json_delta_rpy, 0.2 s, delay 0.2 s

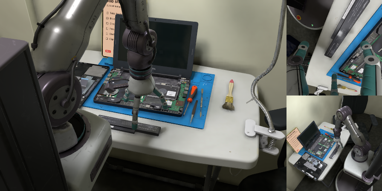R 333 -99 81, 1 0 -100, 100 0 1, 119, tips 0 -68 123, 60 35 123, -60 34 123. Camera -319 -308 681, 75 23 -62, 29 -96 -2

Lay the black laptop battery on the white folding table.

{"arm": {"position": {"x": 0.8, "y": 0.1, "z": 1.6}}}
